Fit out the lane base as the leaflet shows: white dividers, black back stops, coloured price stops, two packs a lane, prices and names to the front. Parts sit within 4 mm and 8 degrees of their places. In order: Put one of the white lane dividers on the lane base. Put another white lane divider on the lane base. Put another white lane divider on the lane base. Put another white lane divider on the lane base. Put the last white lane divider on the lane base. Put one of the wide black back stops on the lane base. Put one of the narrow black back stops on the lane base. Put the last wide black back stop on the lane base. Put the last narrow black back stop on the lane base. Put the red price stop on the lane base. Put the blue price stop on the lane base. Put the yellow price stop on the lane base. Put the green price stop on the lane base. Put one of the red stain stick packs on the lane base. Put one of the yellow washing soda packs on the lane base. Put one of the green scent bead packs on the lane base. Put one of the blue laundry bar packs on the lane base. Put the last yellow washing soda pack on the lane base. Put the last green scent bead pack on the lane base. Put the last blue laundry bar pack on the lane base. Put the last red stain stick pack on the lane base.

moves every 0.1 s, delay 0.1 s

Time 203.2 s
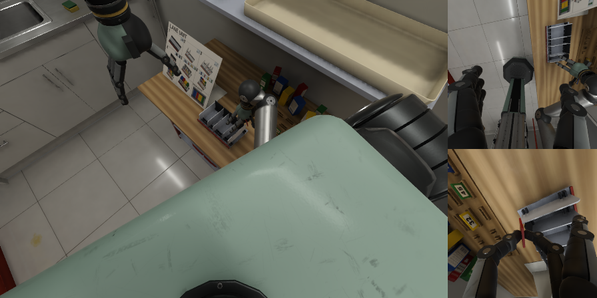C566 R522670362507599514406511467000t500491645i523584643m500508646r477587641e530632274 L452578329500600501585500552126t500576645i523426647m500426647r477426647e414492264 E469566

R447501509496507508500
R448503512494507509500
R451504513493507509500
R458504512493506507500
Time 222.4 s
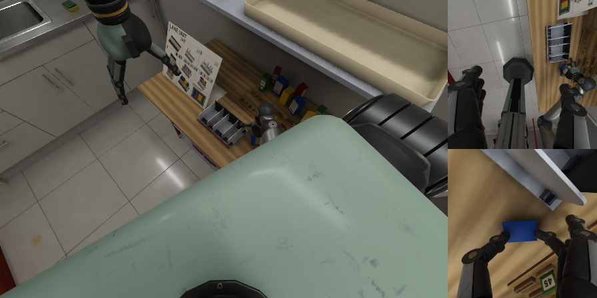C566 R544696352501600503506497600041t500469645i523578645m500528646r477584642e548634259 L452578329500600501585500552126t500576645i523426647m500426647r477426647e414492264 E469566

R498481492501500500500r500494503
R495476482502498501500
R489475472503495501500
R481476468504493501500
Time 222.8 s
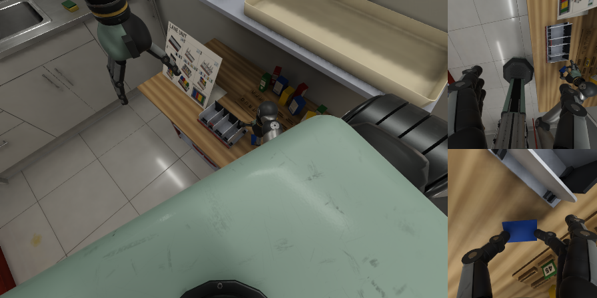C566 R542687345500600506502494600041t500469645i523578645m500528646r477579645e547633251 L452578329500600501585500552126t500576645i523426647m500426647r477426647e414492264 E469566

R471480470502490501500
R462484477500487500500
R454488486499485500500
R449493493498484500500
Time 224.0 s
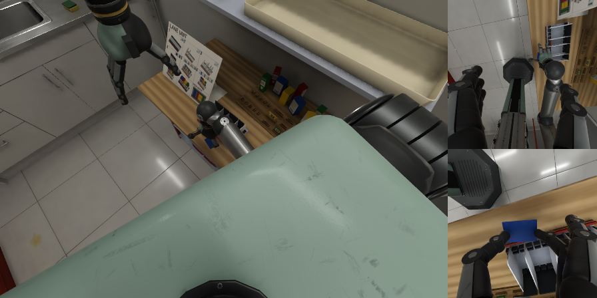C566 R480685343499600502443498582041t500469645i523578645m500528646r477579645e538633273 L452578329500600501585500552126t500576645i523426647m500426647r477426647e415492264 E469566

R454516514501488501500
R463517511501490501500
R475516508501493501500
R486514504501496501500
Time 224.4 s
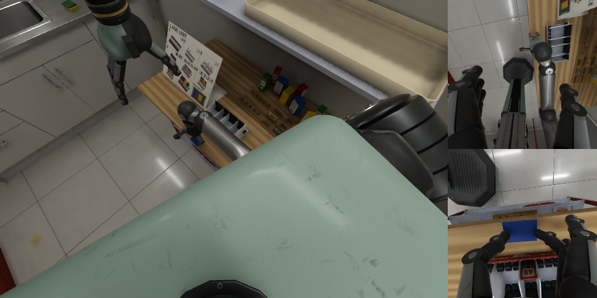C566 R464693348499600502431498573041t500469645i523578645m500528646r477579645e529629285 L452578329500600501585500552126t500576645i523426647m500426647r477426647e415492264 E469566

R494509501
R499503499
hold
hold
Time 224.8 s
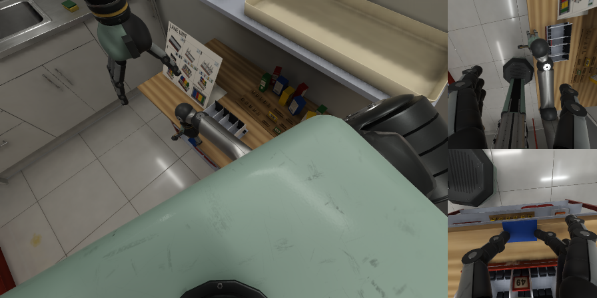C566 R462695349499600502430497572041t500469645i523578645m500528646r477579645e528629286 L452578329500600501585500552126t500576645i523426647m500426647r477426647e415492264 E469566

hold
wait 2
R500501500
R500502501499500500500
R500502502
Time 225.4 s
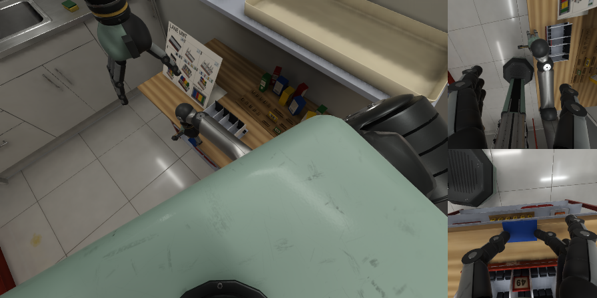C566 R462696349498600502430498572041t500469645i523578645m500528646r477579645e528629287 L452578329500600501585500552126t500576645i523426647m500426647r477426647e415492264 E469566

R500502502
R501503502499500499500
R501503502
R500503501
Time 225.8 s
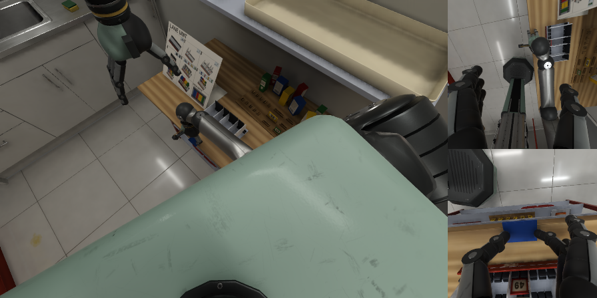C566 R462698351499600500430499572041t500469645i523578645m500528646r477579645e526628288 L452578329500600501585500552126t500576645i523426647m500426647r477426647e415492264 E469566

R500503500
R500504499
R501504499
R501504499
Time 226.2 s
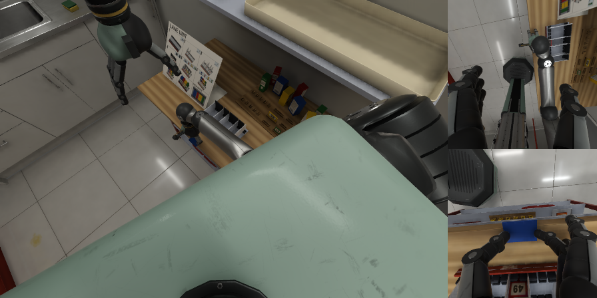C566 R462700351499600500430499572041t500469645i523578645m500528646r477579645e526628289 L452578329500600501585500552126t500576645i523426647m500426647r477426647e415492264 E469566

R500504499
R500503499
R501499499
hold
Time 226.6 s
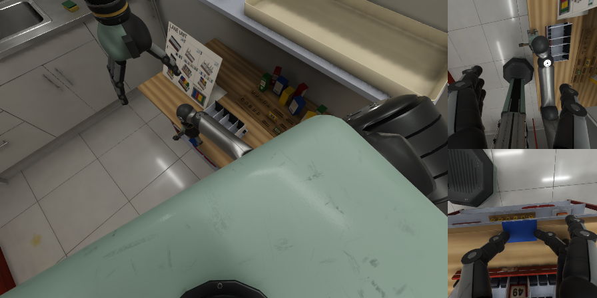C566 R462700351499600500430499572041t500469645i523578645m500527646r477579645e526628290 L452578329500600501585500552126t500576645i523426647m500426647r477426647e414492264 E469566

R500499499
hold
hold
hold
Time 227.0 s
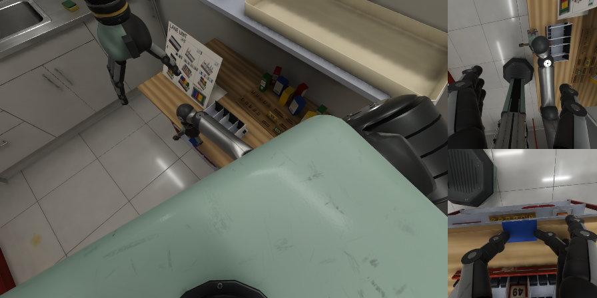C566 R462700351499600500430499572041t500469645i523578645m500527646r477579645e526628289 L452578329500600501585500552126t500576645i523426647m500426647r477426647e415492264 E469566

Rt500507498i500501499m500489497r500501499
R500498499t500502500i500510494m500497499r500510495
Rt500495500i500518489m500506500r500517490
Rt500492500i500518489m500510500r500521486
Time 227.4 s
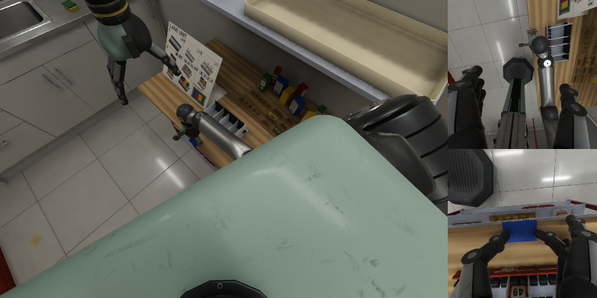C566 R462700351499600500430499572041t500469645i523583642m500527646r477584642e526628289 L452578329500600501585500552126t500576645i523426647m500426647r477426647e415492264 E469566

Rt500491501i500513491m500511501r500515489
Rt500494500i500509493m500507500r500509493
Rt500497500i500506495m500502500
R500497499t500499500
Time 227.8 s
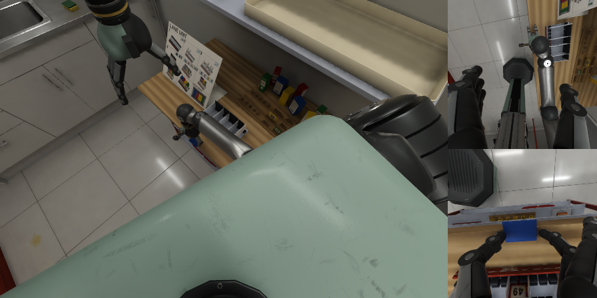C566 R462700351499600500430499572059t500461645i523600631m500537646r477602630e526628289 L452578329500600501585500552126t500576645i523426647m500426647r477426647e415492264 E469566

R501491499
R501486499500499500500
R500488498501494498500
R498492497503489495500
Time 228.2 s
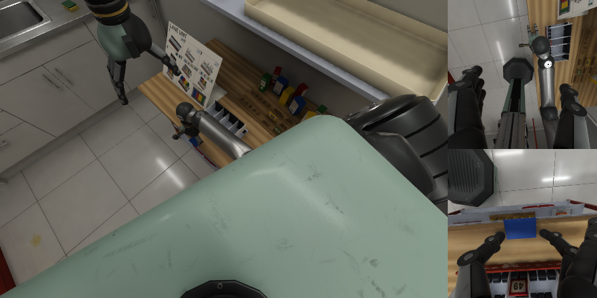C566 R462696351499600500429499570059t500461645i523602629m500537646r477603629e527628288 L452578329500600501585500552126t500576645i523426647m500426647r477426647e415492264 E469566

R497496496504482491500
R497498495505475487500
R497499494506471485500
R497499493506469484500t500502500m500498500
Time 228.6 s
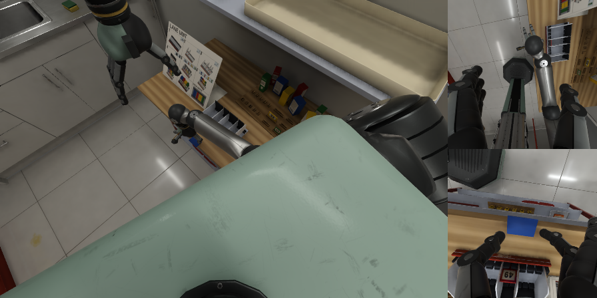C566 R461695349514599509411508546059t500461645i523602629m500537646r477603629e526625296 L452578329500600501585500552126t500576645i523426647m500426647r477426647e415492264 E469566

R496499493505469484500t500505500m500495500
R497500493504469483500t500509500m500492500
R496501492504470483500t500511500m500490500
R496501492504470482500t500512500m500488500
